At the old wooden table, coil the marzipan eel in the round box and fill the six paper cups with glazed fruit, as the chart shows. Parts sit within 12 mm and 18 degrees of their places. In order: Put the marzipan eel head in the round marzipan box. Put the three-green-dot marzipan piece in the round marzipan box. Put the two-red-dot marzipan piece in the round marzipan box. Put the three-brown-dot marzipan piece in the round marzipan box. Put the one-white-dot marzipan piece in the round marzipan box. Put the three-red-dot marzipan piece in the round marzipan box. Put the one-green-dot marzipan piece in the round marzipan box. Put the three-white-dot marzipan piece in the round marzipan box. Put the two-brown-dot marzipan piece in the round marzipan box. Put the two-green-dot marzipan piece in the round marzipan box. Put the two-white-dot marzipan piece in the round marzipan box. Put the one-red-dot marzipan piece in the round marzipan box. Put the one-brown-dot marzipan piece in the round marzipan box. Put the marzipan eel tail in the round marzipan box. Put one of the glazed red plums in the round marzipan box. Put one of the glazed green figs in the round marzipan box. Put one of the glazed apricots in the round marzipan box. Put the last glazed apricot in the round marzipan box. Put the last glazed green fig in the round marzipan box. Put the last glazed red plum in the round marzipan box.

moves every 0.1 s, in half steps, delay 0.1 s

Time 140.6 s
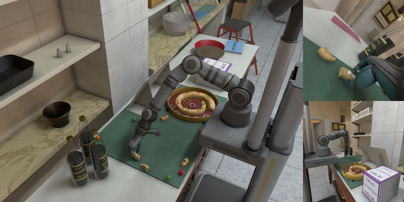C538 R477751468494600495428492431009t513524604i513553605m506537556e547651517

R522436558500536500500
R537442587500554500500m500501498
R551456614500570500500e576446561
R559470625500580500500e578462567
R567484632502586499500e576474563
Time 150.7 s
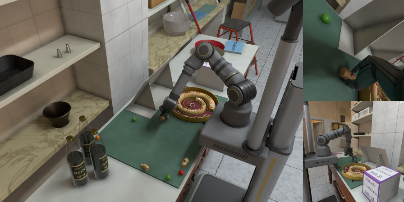C538 R519756541519598507461500592008t513524604i513552605m505537559e566649541

R501496502
R501490502m500500497
R500476500
R501460502
R508446507500502500500m500500498
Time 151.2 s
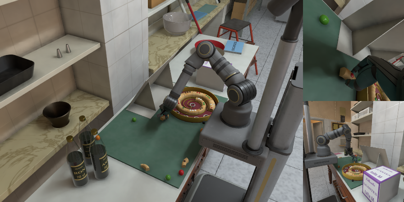C538 R519752542518598507461500592008t513524604i513552605m505537555e568646540

R519438519500504500500
R540438540500508500500e558446495
R560442562502512499500e574444496
R580454583502514499500e581448495
R592468592500516500500e580454494
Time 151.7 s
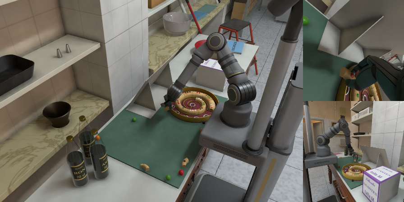C538 R529739552519598507467500594008t513524604i513552605m505537554e581634538

R595486596499516498500e572468497
R598500597499518498500m500501499e561482502
R596512598500518500500e553494508
R595518596502518499500e548502512
R592522592502516499500e543510515
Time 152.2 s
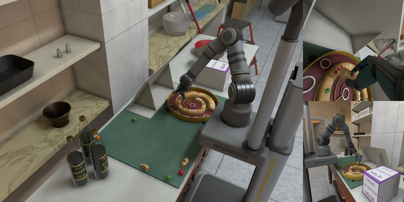C538 R551739573519598504480500598008t513524604i513552605m505538553e596630539

R583522583500514500500e539514516
R564518564500510500500
R543514543500508500500
R521508522
hold
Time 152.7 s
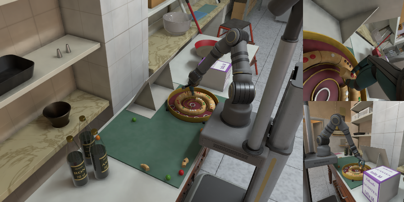C538 R564743586520598502488501599008t513524604i513552605m505538553e602632542

R501500502
hold
hold
R498512501500498500500
R496526501500496500500
R497538500
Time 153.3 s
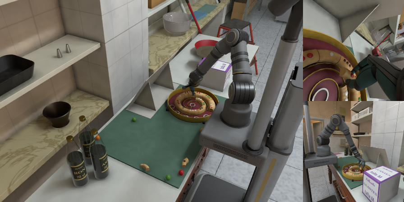C538 R564746587520598502487500599008t513524604i513552605m505538553e601634543

R500540500500500500500
R503538500500506500500
R506530501500510500500
R504520502500512500500
R506514501500512500500e501516512
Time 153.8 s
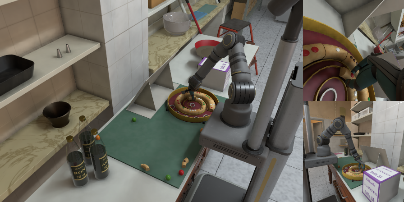C538 R565753587520598501491500600008t513524604i513552605m505538553e600640548

hold
hold
R500500500500502500500
hold
hold
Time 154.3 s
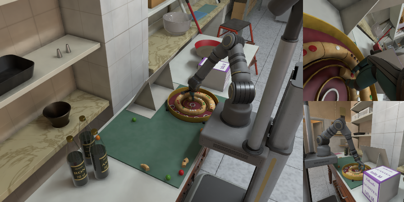C538 R566754587520598501495500600008t513524604i513552605m505538553e600641549

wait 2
Rt501507498i501494498
Rt500499500i500499500
Ri500501500
Rt500499500i500501500
Rt500499500i500502500
Rt500498500i500502500
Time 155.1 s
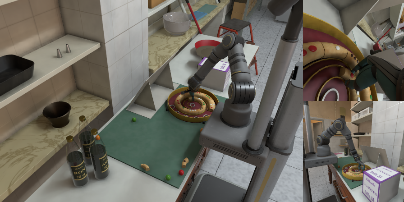C538 R566754587520598500495500600012t512522604i513555605m505538553e600641549

hold
Rt500499500i500502500m500499503
R498496501i500502500m500499506
R498492501m500498506
R500478500m500500505
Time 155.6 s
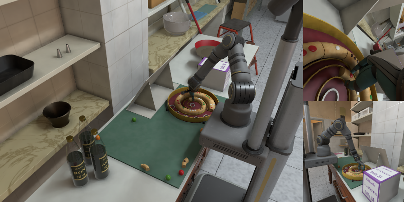C538 R566754587520598501495500600014t512521604i513558605m505537557e600641549

R499460498m500500504
R500444500m500500502
R499434498m500500502
R498436501e510456460
R498448501
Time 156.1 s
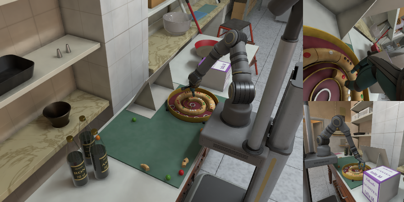C538 R565743587520598501495500600014t512521604i513558605m505536562e601631541

R500466500
R501482502
hold
R498498501
hold
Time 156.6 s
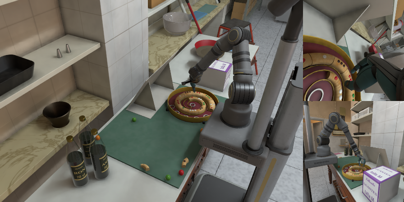C538 R566737587520598501495500600014t512521604i513558605m506536562e602628538

hold
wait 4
B496498500
R499500498 B486492500
R502500499 B472485500
B460479500
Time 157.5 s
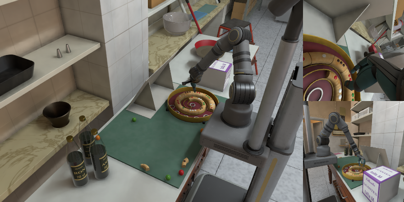C538 R569738587521598501495500600014t512521604i513558605m506536562e609628538

B455476499
B458477499
B466481500
B479489500
hold
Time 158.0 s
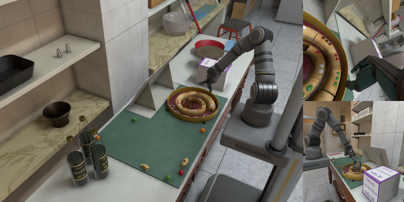C538 R594737586520598500496500600014t512521604i513558605m505536562e631629538

hold
hold
hold
hold
hold
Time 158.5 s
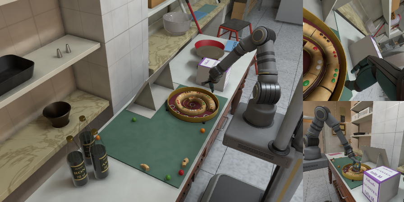C538 R594737586520598500496500600014t512521604i513558605m505536562e631628538

hold
R489500488500498500500t500498500i500502500
R475500473501494502500
R452500448500486503500i500501500
R433500425498480504500
R418500402499474506500e470494490
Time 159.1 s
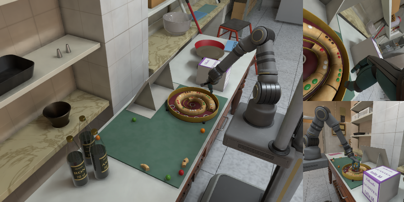C538 R589738580519598502490500600017t512519604i513560605m505536562e628627537

R411498389499472506500e467498492
R412498381499470506500e462500493
R417500377498470507500e455502493
R422500374498470507500e452504493
R428500372496470505500e450508492
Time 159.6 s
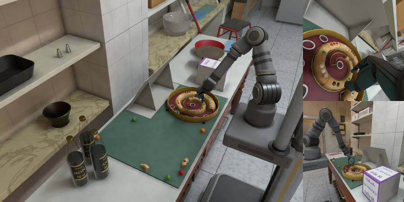C538 R569737554514599505468500595017t512519604i513560605m505536562e618627535

R433500368496470505500e447512492
R437500367496470505500e441516491
R443500365495470506500e439518488
R447500363495470506500e435520483
R454500360495470506500e432524478
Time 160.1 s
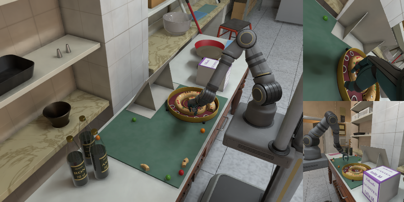C538 R556737527509599505449500586017t512519604i513560605m505536562e608630533

R457500358496470505500e427528472
R462504354495470504500e423532462
R467510350494470505500e421538454
R473518349494470505500e419544443
R478524348494470505500e420550435
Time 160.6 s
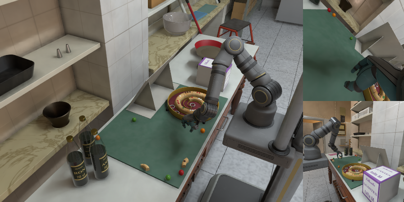C538 R545739491504600503429500570017t512519604i513560605m505536562e587639523

R484528353495470504500e425552428
R491530365495474504500e438550426
R496524396495480504500e456540440
R498518430495486504500
R498508467
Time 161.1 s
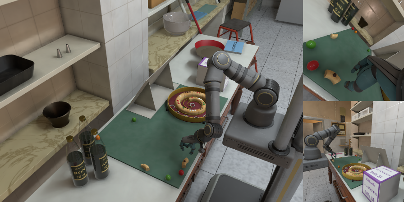C538 R542745460501600501416500554017t512519604i513560605m505536562e574649508

R499504488
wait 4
R501498502
hold
R501496502
hold
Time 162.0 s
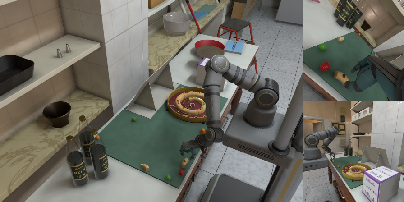C538 R542746458500600500415500553017t512519604i513560605m505536562e573650507

R500498503
hold
hold
R496510505
R492520506
R490532507500502500500
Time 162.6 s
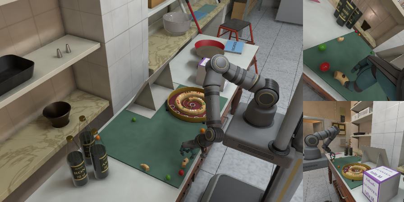C538 R542746458500600500415500553017t512519604i513560605m505536562e573651507

R491538504
R495538504
R497534502500500500500t501503500i500497500
R500524503t501505500i500495500
R500516503i500495500
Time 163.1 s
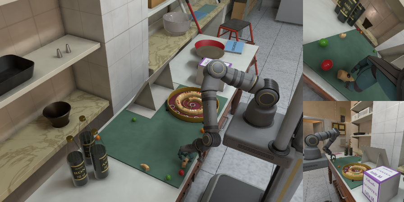C538 R540755459500600500415500553015t513520604i513558605m505536562e571656505

Rt500504500i500495500
Rt500503500i500495500
Rt500501500i500499500
Rt500503499i501495498
Rt501509498i502490497m500500498
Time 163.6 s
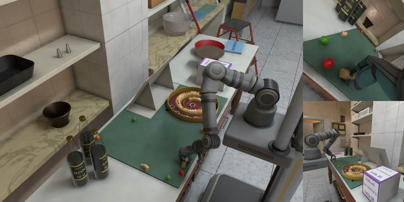C538 R540756459500600500415500553009t513524604i513554605m505536562e570656505

Rt501513496i502487495m500500497
Ri502488496
Rt501513496m500500497
R500496503
R500490503i501488496m500500497
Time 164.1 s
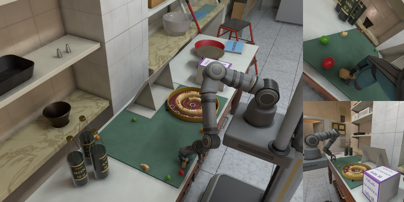C538 R540756459500600500415500553006t513525604i514552605m506537559e570657505

R501476502
R500460503e511478515
R496446515m500500497
R492438536
R487438574
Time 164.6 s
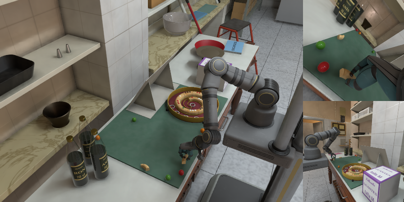C538 R539747461500600500415500553006t513525604i513552605m506537554e574650509

R482440610500498500500e568436579
R478454643m500501499e583440590
R478468660500496500500e592448584
R484484663e590458573
R491492663502496499500e587468560
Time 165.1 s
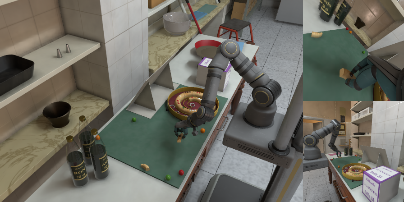C538 R535738491500600500414500552007t513525604i513552605m506538553e592637527

R497498658e581476550
R502498658500498500500e575482542
R508500653500498500500e569486534
R514500648500496500500e565490527
R521500643e558492522
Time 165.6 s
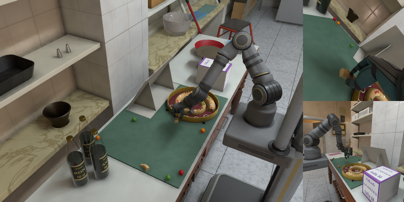C538 R535738526500600500413500549007t513525604i513552605m506538553e609633536

R527498641e553494518
R533502640501498502500e547500517
R539506635501496502500e541506519
R546514630500496500500e538512522
R551518627e533518525
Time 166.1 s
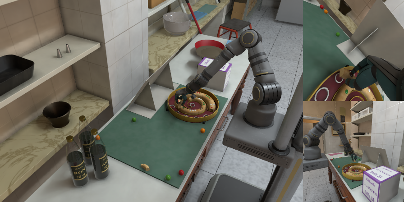C538 R543739557500600500412500547007t513525604i513552605m506538553e619633541

R554522617500498500500
R554522604
R545518578500498500500
R531514552
R516508525
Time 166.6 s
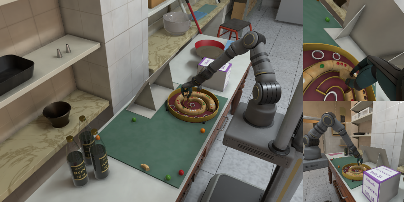C538 R554743579500600500411500546007t513525604i513552605m506538553e624638545

hold
hold
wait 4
R497500500
hold
hold
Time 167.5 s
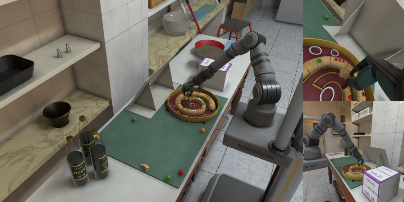C538 R555744580500600500411500546007t513525604i513552605m506538553e625638546

hold
R500510500502496499500
R500522500502494499500
R501534502
R501540502500500500500
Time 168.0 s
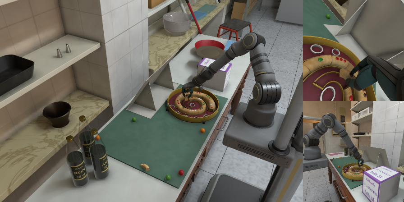C538 R555747580501600500410500543007t513525604i513552605m506538553e625641548

R502536503500508500500
R502530503500512500500
R504520505500514500500
R502514506500514500500
hold
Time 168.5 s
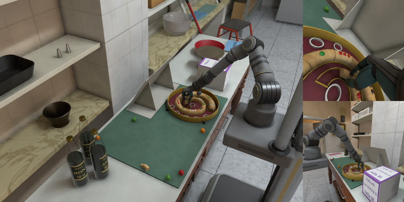C538 R555754581501600500413500550007t513525604i513552605m506538553e627647551

R501502502500506500500
hold
hold
hold
Rt501509497i502491497
Rt500503499i500497499
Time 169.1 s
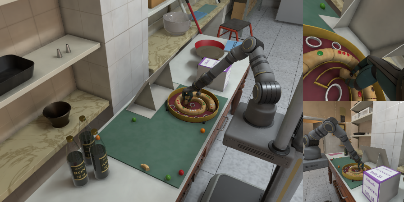C538 R555754581501600500415500553007t513525604i513552605m506538553e627648552

Rt500499500i500501500
Rt500499500i500501500
Rt500498500i500501500
Rt500498500i500502500
Rt500497500i500503500
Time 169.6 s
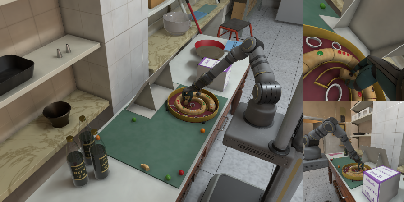C538 R555754581501600500415500553011t513523604i513554605m506538553e627648552

Rt500498500i500503500m500500501
Rm500499504
Ri500502500m500498506
Rm500499506
R498498501t500499500m500500505
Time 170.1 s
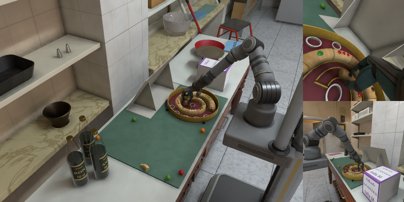C538 R555754581501600500415500553014t513521604i513558605m506536558e627648552

R498492501
R500478500
R499466498m499500501
R493452488500496500500
R487446472498492501500
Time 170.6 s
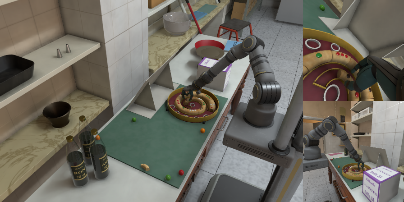C538 R555750581501600500415500553015t513520604i513559605m505536562e626642549

R472444441498482501500
R459448411497472502500
R445458384494464502500
R439472369494460502500
R434486360494458502500
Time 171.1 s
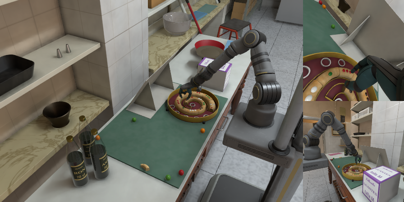C538 R547739563499600498407500536015t513520604i513559605m505536562e621632541

R434494360494458502500
R434498360493458500500
R434500360493458500500
R433500358493458500500
R433500358493458500500
